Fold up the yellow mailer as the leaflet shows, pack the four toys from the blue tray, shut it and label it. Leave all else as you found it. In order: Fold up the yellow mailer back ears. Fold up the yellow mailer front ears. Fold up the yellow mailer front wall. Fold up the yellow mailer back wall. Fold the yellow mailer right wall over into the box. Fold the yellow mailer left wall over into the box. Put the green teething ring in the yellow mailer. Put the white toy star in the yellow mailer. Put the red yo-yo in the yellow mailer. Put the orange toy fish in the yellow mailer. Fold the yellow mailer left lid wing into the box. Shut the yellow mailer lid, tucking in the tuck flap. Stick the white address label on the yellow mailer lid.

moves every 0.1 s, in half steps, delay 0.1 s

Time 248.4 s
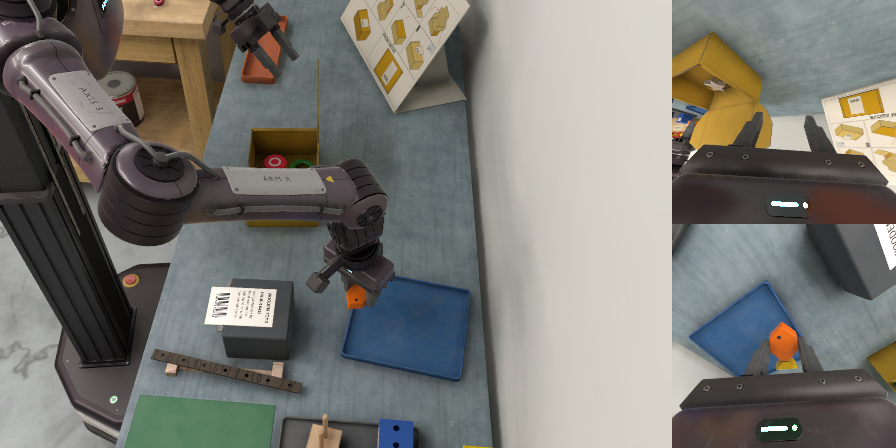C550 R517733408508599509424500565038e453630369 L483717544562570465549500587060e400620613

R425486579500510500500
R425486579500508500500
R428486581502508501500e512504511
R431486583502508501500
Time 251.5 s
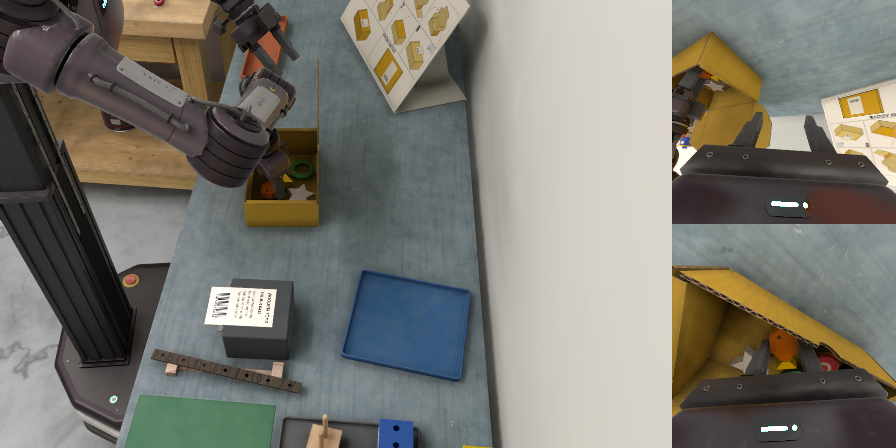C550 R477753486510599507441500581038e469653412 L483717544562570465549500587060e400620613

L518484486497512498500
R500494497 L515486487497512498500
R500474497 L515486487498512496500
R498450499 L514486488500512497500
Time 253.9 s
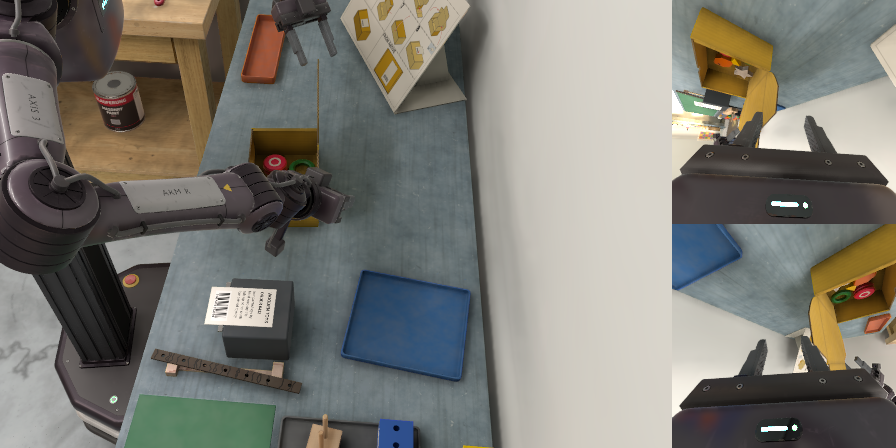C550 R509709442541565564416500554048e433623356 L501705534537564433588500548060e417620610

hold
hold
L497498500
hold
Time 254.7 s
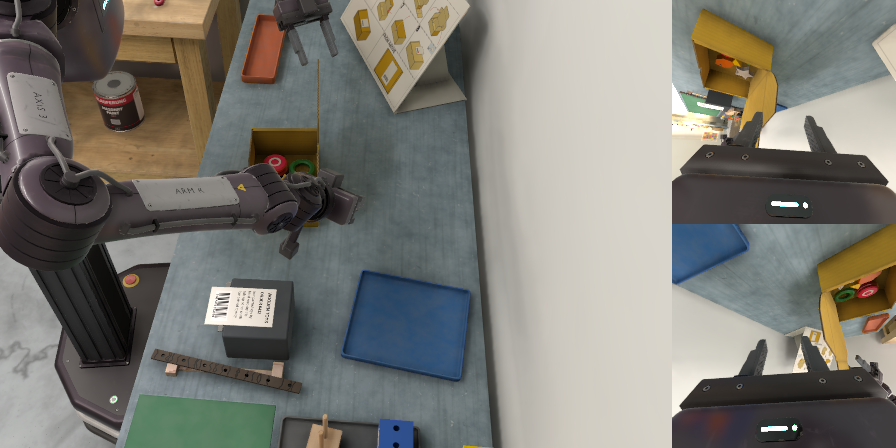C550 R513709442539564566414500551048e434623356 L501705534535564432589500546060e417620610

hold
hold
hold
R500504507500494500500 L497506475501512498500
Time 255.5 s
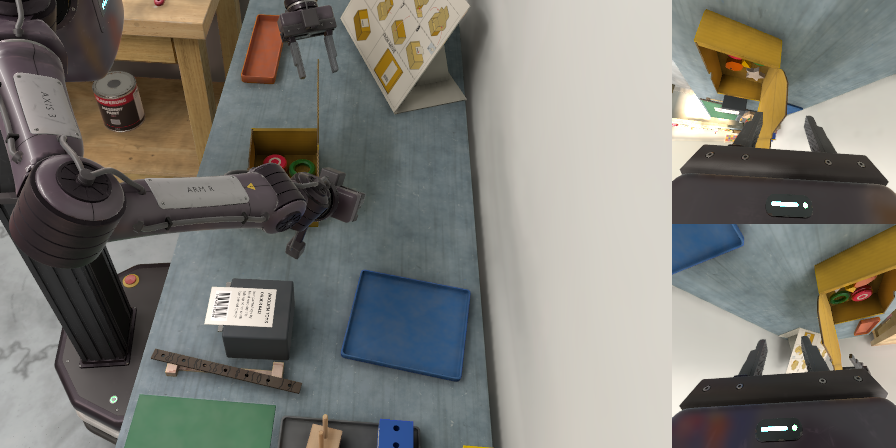C550 R513711445534564569410500544048e437624358 L501709524523564427595500530060e426622607

R498508516498488499500 L493512450501526498500
R497508518500486500500 L492514451501524498500
R499508517500486500500 L495512454500524500500
R499510517500488500500 L496512459500520500500
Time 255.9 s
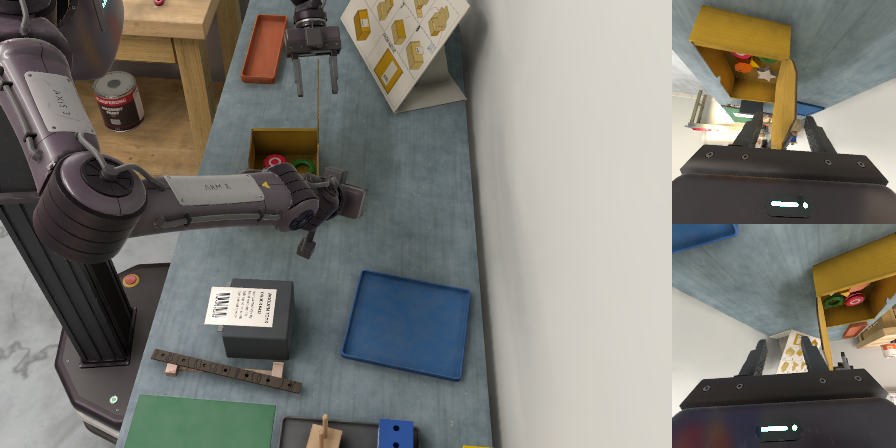C550 R513713449527564572406500535048e442625361 L500712512509564424599499511060e438623601

R499508517500490500500 L498508466500516500500
R498504509498494499500 L496504482
hold
L496498502
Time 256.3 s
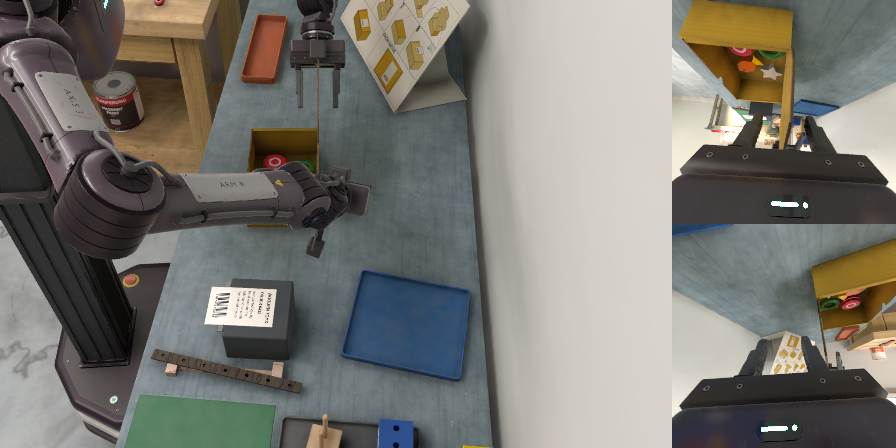C550 R514715451522564573404501529048e445627363 L500714506501564424600500501060e445624595

hold
hold
L498498499500502500500
hold
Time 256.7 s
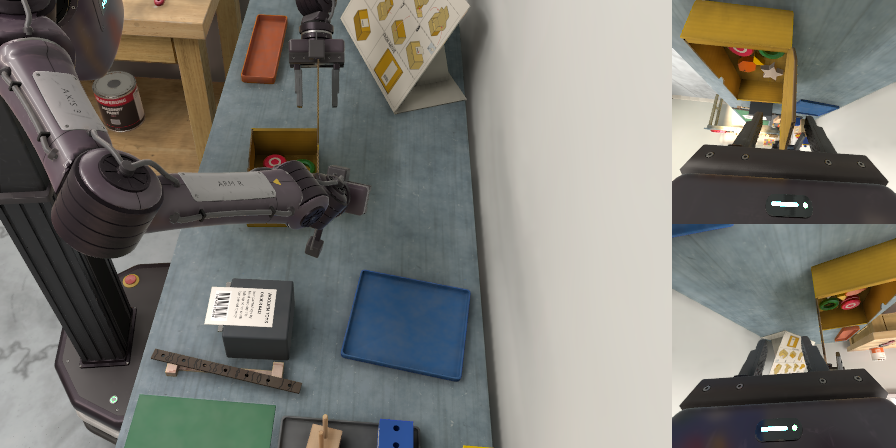C550 R513714451523564573404501529048e445626363 L500714507501564424600499501060e445624595

R500500500
hold
hold
L499500502500500500460
R497498500 L499500502500500500460
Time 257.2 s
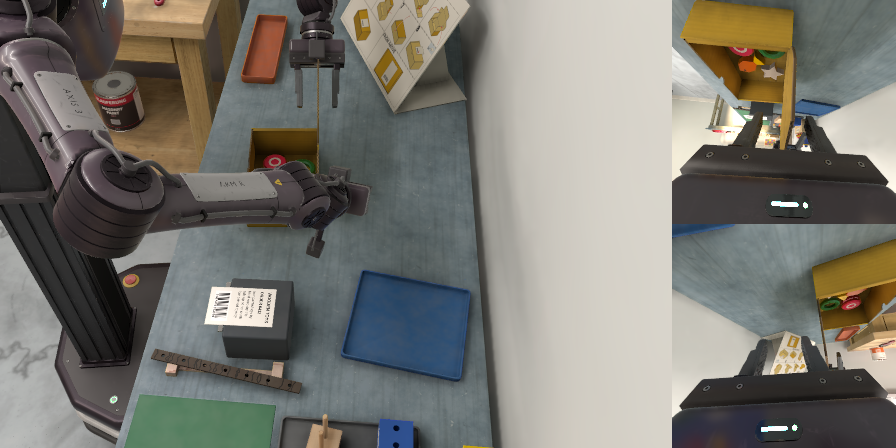C550 R514715451523564573404501529048e446627363 L500714506501564424600499500060e445624595

L497500500500500500460
L497498500
L497498500501500498460
L497498500500500497465
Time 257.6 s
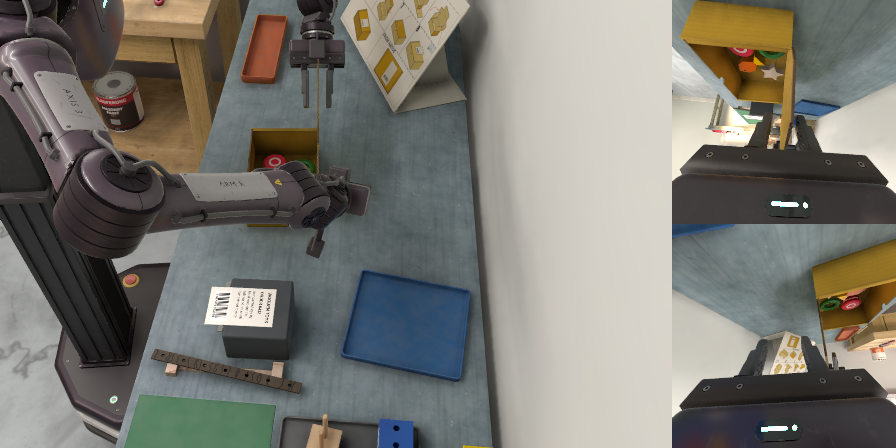C550 R514715451523564573404501529048e446627363 L500714506501565424600500500027e445624595

hold
hold
hold
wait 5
R492498501500498500500
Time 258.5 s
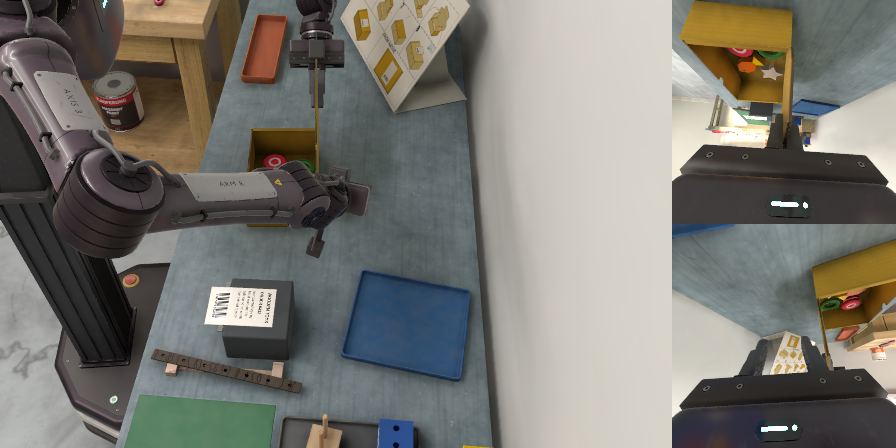C550 R514715451523564573404501529048e446627363 L500714506501564424600499500003e445624595

R467498507500494500500
R440498512500488500500
R437500520500480500500
R445500529500476500500 L499498502500498500500
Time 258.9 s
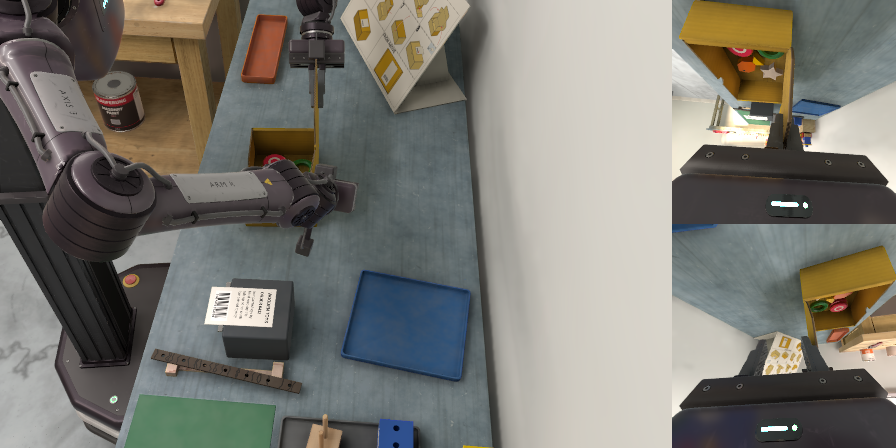C550 R506714453518564574403501522048e443626362 L499714506500564423600499499003e445624595

R457500543500474500503
R467500553500474500503
R486498555500476500500
R501498551500480500500
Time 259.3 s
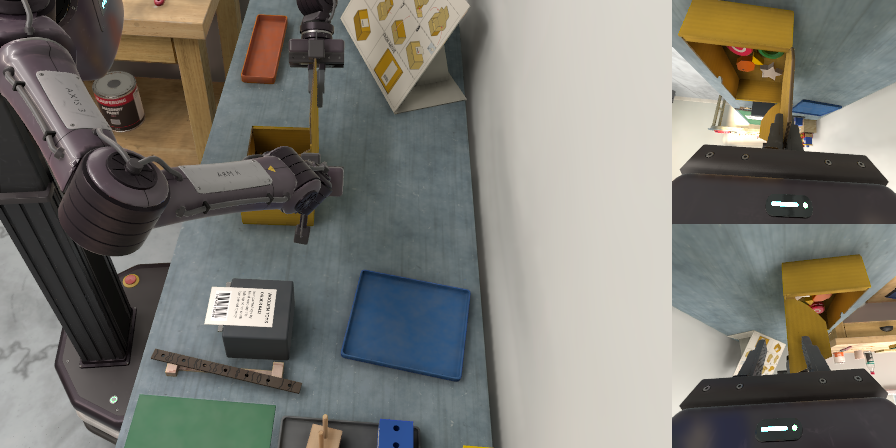C550 R498715461503565576400501504050e447627364 L499714507500564424600499499003e445624595

R507498543502488501500
R506498535
R503498520
R501496508501500498500
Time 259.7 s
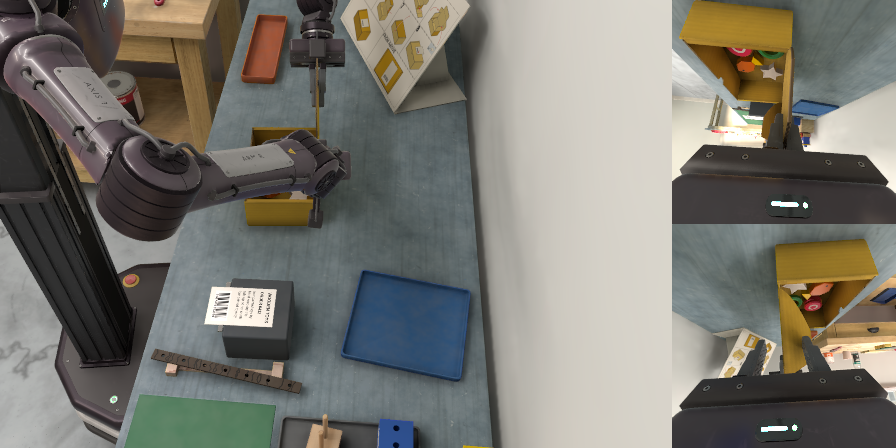C550 R499715469497564576400500496051e454628370 L500714507501564424600499501003e444624596

Re506498505
R500498500
hold
R499498502500500500460
R499498502500500500460
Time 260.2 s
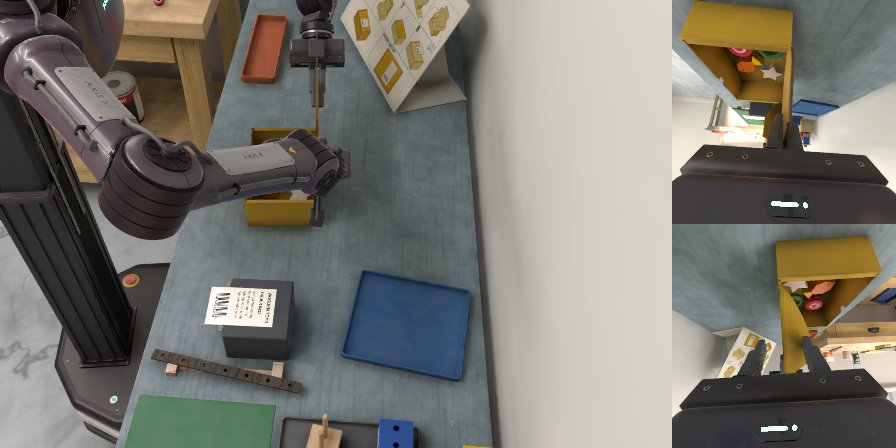C550 R500715470497564577400501495051e455628370 L500714507501564424600499501003e444625596

R499498502500502500460
hold
R498498499500500500460
R501498498500500500471
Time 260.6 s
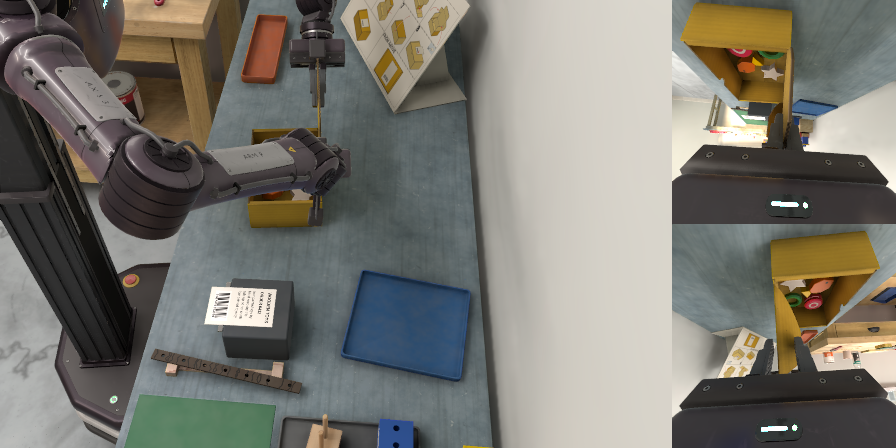C550 R499715470497564577400500496021e455628370 L500714507502564424600499502003e444625596

hold
hold
hold
hold
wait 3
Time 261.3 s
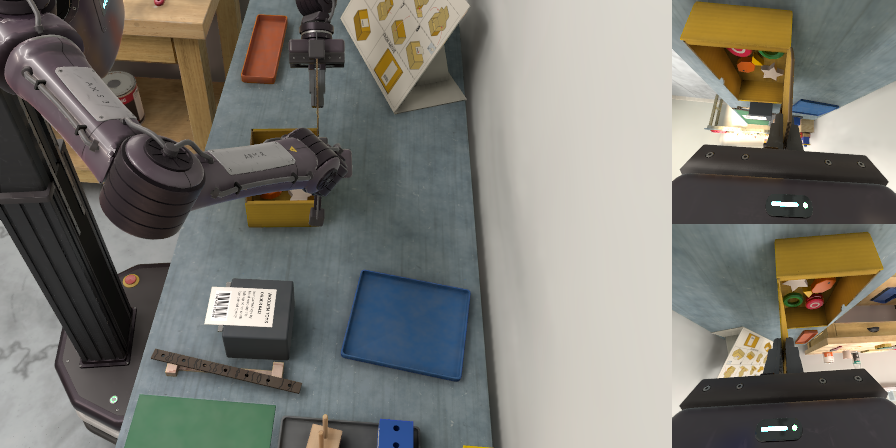C550 R500715470497564577400500495005e455628371 L500714507501564423600499501003e444625596

hold
R496498499
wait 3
L497498500500500500531
hold
hold
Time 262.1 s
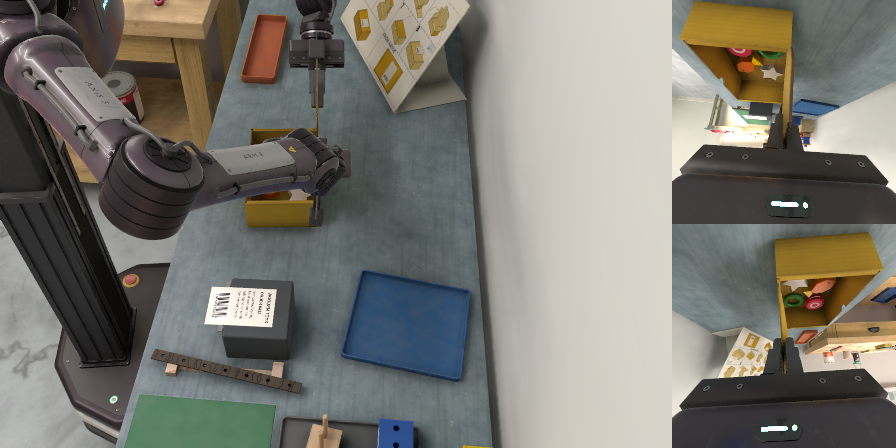C550 R500715470497564577400500496005e455628370 L500714506501564423600499501003e444625596

hold
hold
hold
hold
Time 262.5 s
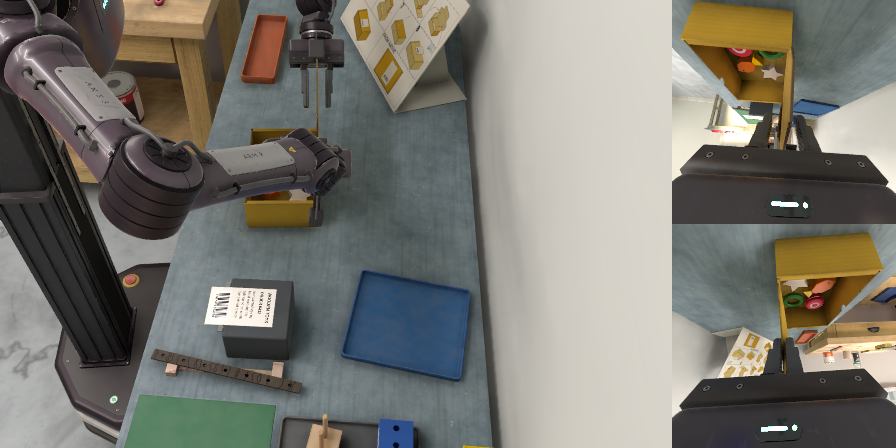C550 R500715470497564577400500496005e455628370 L500714507501564423600499501034e444625596

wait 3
L497502518e503492500
L494504548
L491506571
L488506579
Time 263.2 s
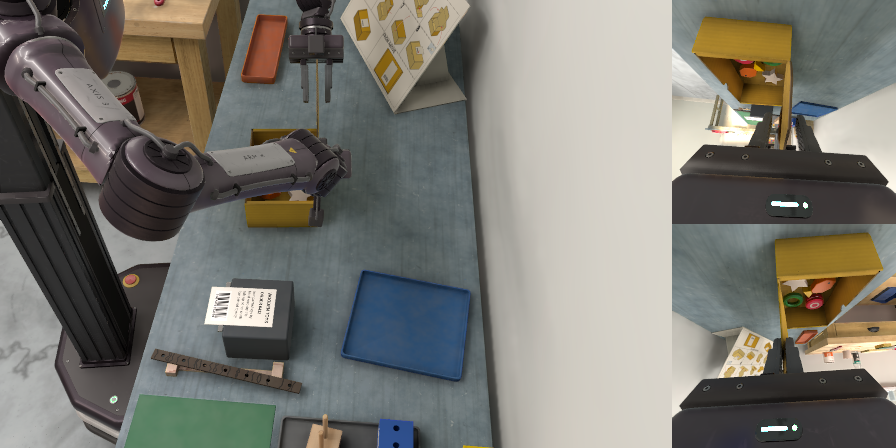C550 R500715470497564577400500496005e455628370 L499714513501564423600499501034e443623597

L476506557500500503500
L454502520
L444500488
L450500470
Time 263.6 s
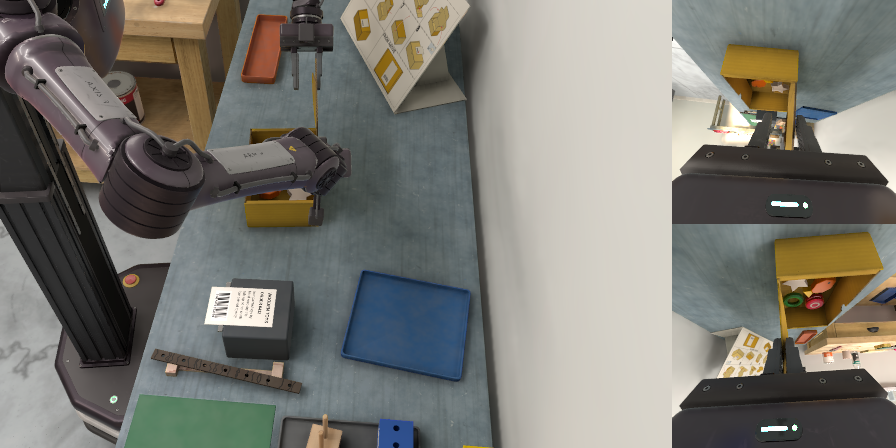C550 R499715470496564577400500495005e455628370 L493716523501565424600500501034e436622602

L463500457
L476498449
R495498504501504488500 L481502455498502499500
R485500503502504474500 L476508472
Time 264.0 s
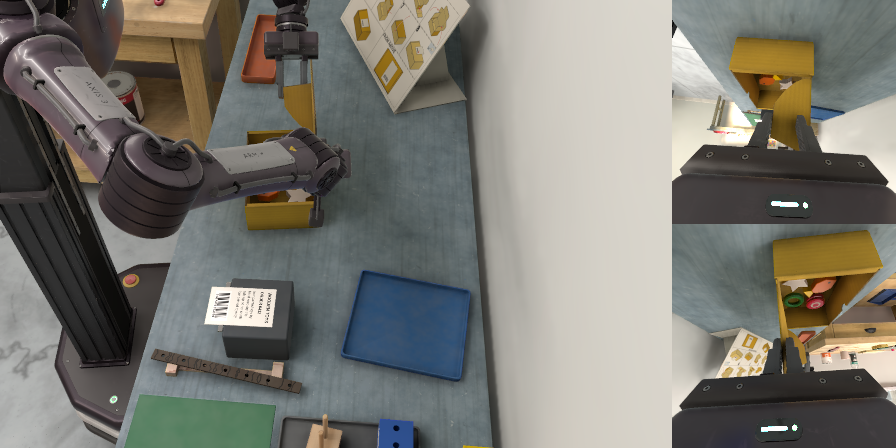C550 R499715469496565576400501494005e455628371 L486716515501565424600500502034e434623603

R472502504501504466500 L470512487e508502496
R466502502499502462500e470502477 L469514494e505502496
R466506502500500460500e473504482 L471516495e501508498
R470510503500500460500 L472520497e498512499
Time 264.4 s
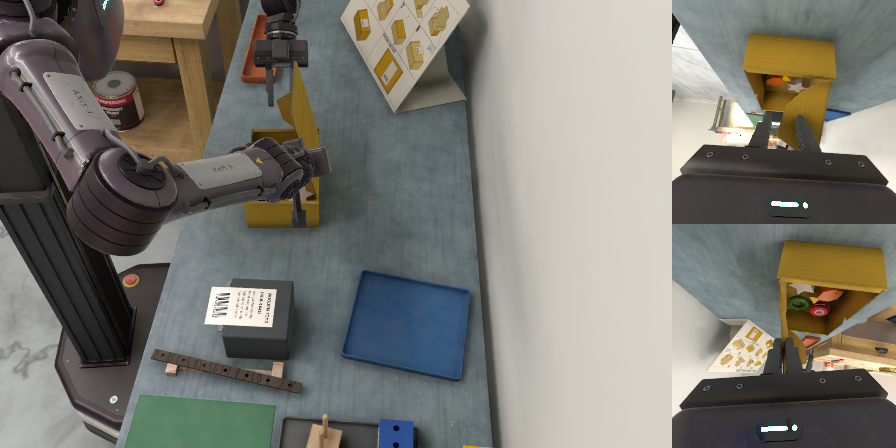C550 R495715469512563576403523496005e448628365 L481718513501565424600500501034e433623603

R470512503502500461500 L478522499
R472514501501500463500 L480524497
R472516501501500463500 L478526499
R472518501500498460500 L481526498
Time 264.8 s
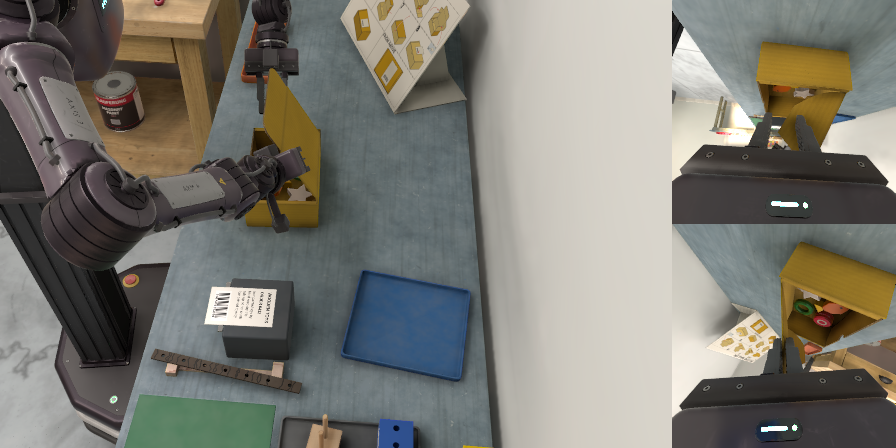C550 R488718469532556577415553496005e443631362 L475724513501564423600500501034e432626603

R473520502499498462500 L484526498
R476522502501500463500 L484528498
R480518500501500473500 L488522499
R487510500500500487500
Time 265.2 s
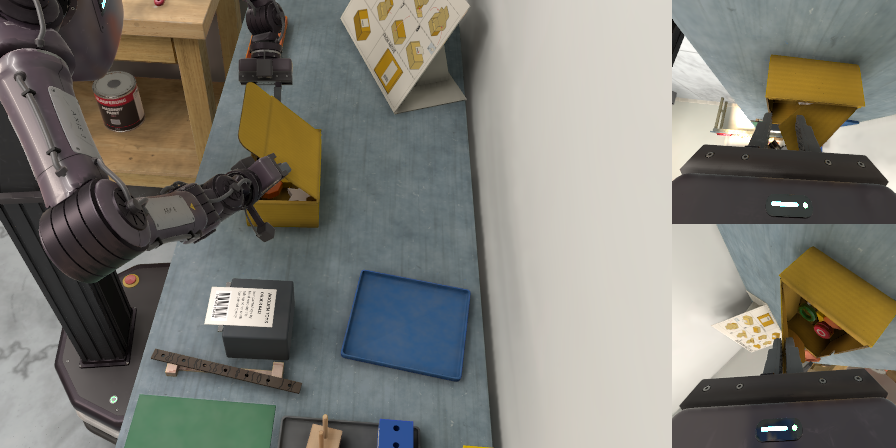C550 R484722470546545577433575496005e440637363 L472730513501564423600500501034e433629603

R494504501
hold
hold
R494504501499500494500 L504464511507500500540
R493508502500500490500 L513430522513500500540
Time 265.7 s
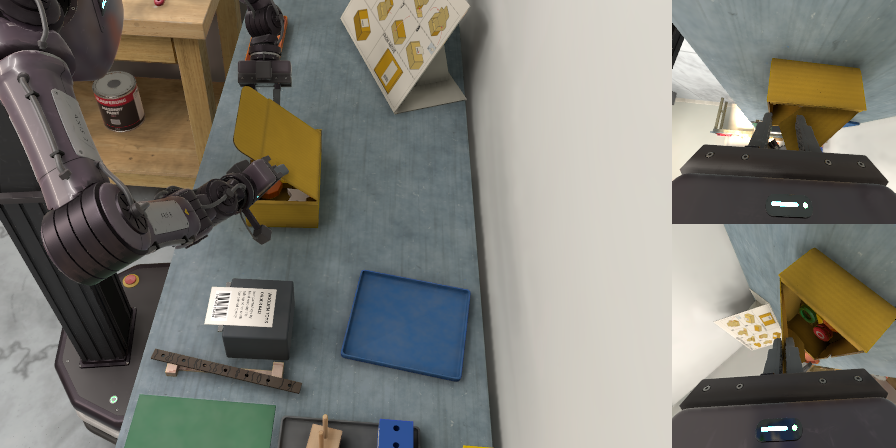C550 R483722469547543577436577496005e439639363 L472731513501564423600500501034e433630602

R492510501498500489500 L525414517516500499540
R492510501498500489500 L532418501514502501540e506456502
R493510500501500488500 L532430484514502501540e524460491
R493508500500498490500 L523446467517500501540e532474484
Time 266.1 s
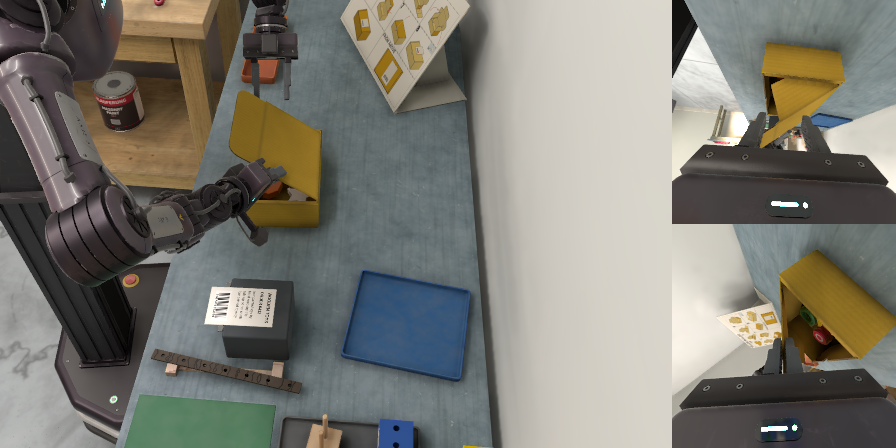C550 R482724470551539577443582496005e439643365 L477715516501572430600499501058e430620605

R494506498499498494500 L502470441517500501528e548486474
R496502499500500497500 L483490419514500501500
L475502411514500501500
L476502409516500499500
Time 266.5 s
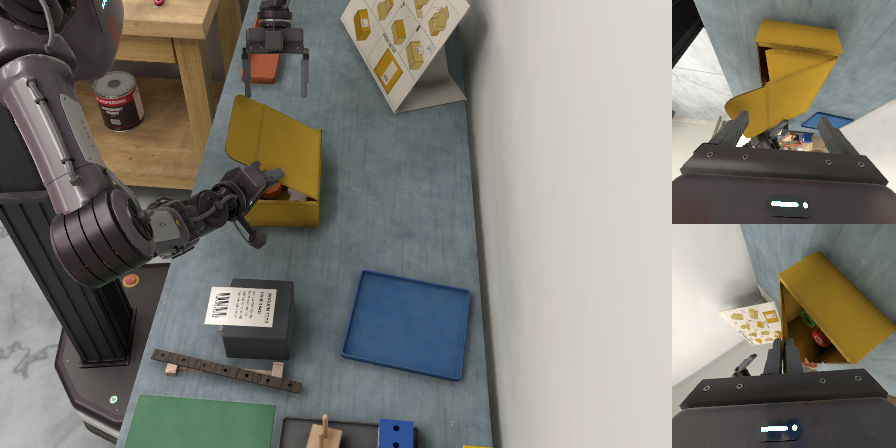C550 R481725470553536577448585496005e439645366 L479707504500580440600500501100e440616600

L476500409516500499500
L477506412513500500500e575504419
L477532417508500499500e563520420
L483558427e547542428
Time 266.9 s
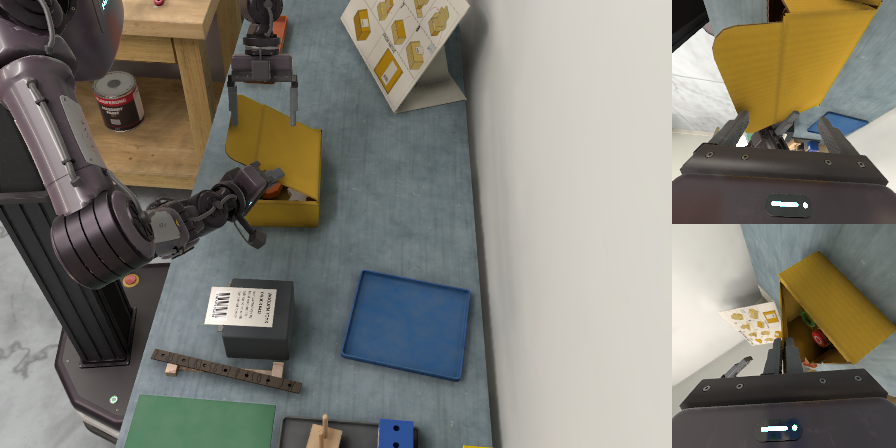C550 R481725470553536577448585496005e439645366 L474709484500586449600500501100e456618585

L493566457e525548451
L510562487e509536474
L529554502
L542544504
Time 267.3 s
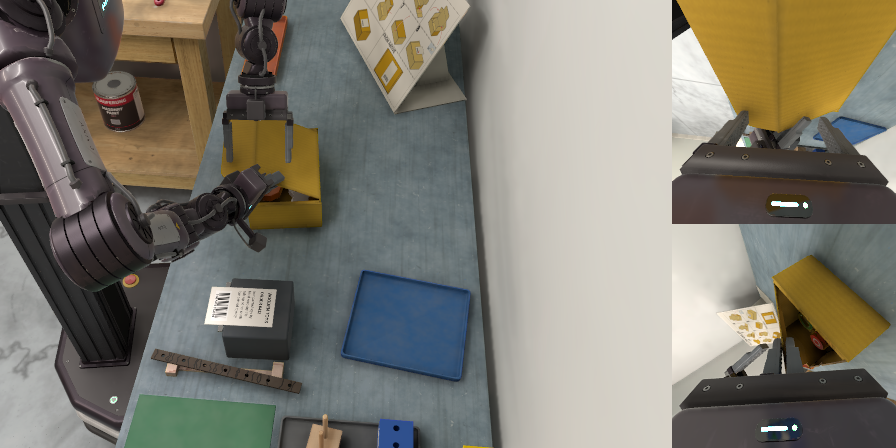C550 R481726468552537577448585495006e439645365 L472720473499587451600501500101e463626573

L549530502
L546518502
R491500506503500492500 L527512501
R487508507503498482500 L505510504
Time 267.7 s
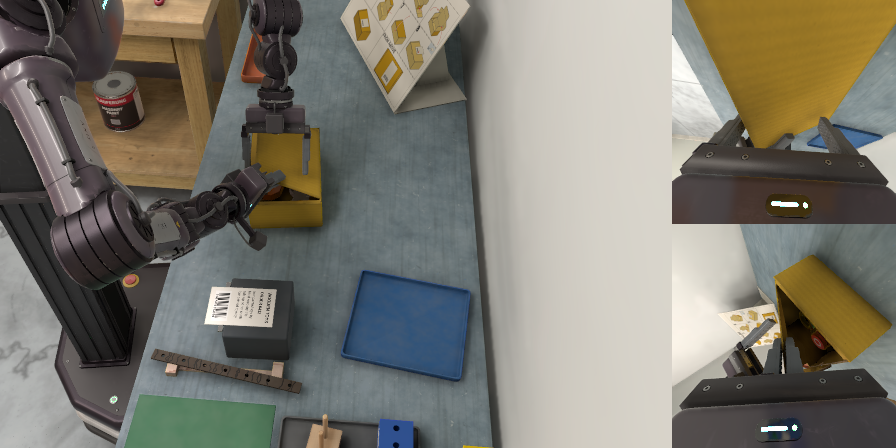C550 R482726469553537576448585495005e439645365 L481728473499587451600501500101e464629570

R485512506503498480500 L494508505
R486512505502498481500e507528520 L492502504
R488514503501498483500 L492498504
R489514504499498484500 L491494506
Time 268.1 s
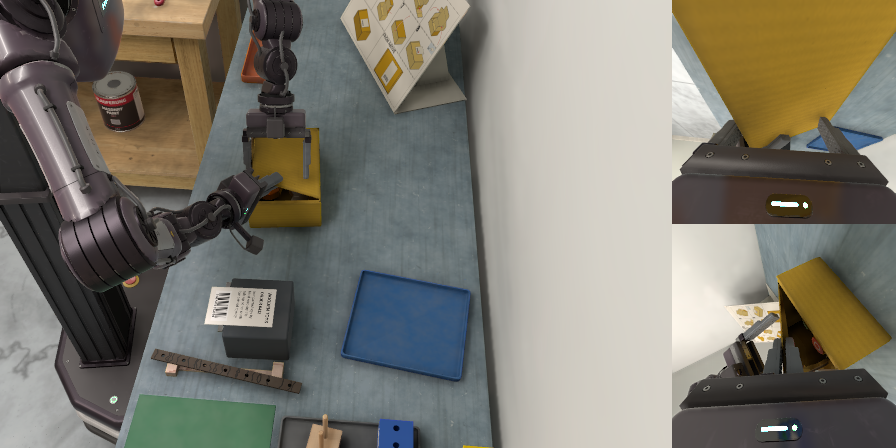C550 R480728469558528577460592497005e439650369 L480731473500587451600500500101e464631570

R490510503500500490500 L475490516e493490520
L452488526e486490532
L441488531e481494535
L444490528e480498533
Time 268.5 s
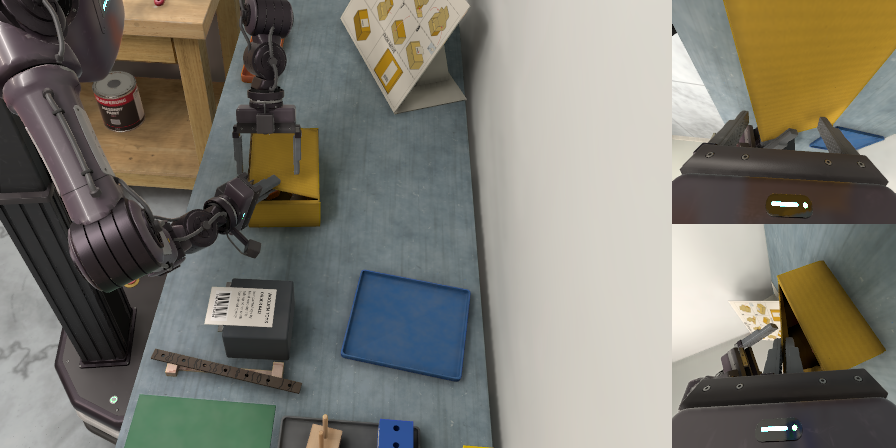C550 R479730469560523577467594497005e439654371 L474729476501587451600499501100e462630574

L465494516e489498517
hold
hold
hold
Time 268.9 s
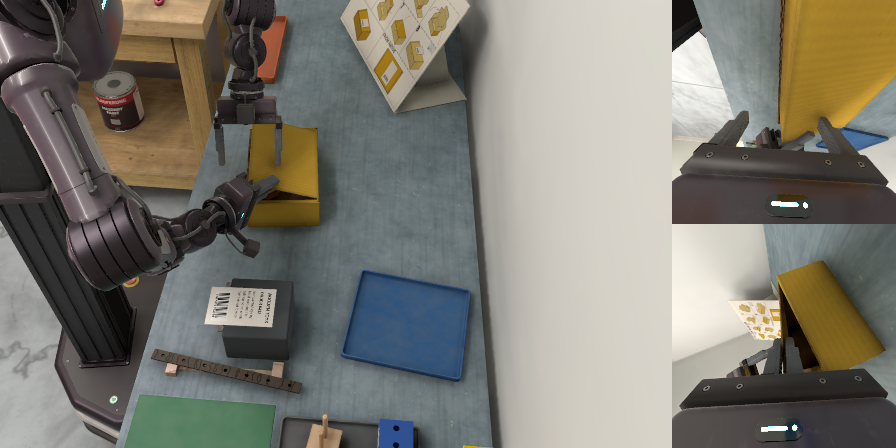C550 R479730470559524577467594496005e439654371 L467728479501587450600499501100e459629578

R500500500500500500530
hold
hold
hold
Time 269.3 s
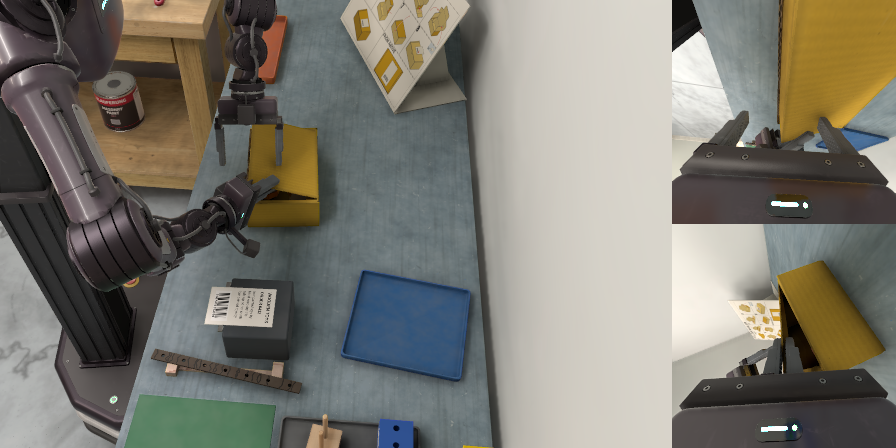C550 R479730470559524577467594496007e439654371 L467728479501587450600500501100e459629578

hold
hold
hold
R497498500
hold
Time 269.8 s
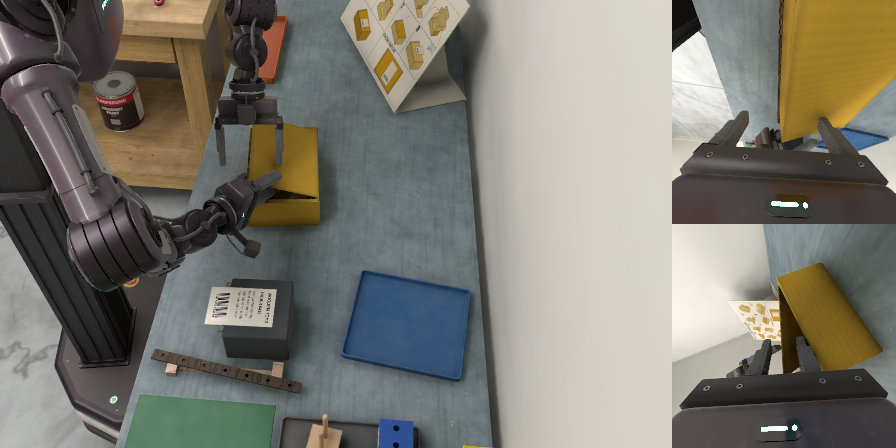C550 R479730469559524577467594496035e439654371 L467728479501587450600499501100e459629578

R498498496
R498498489
R494498478
R491496466
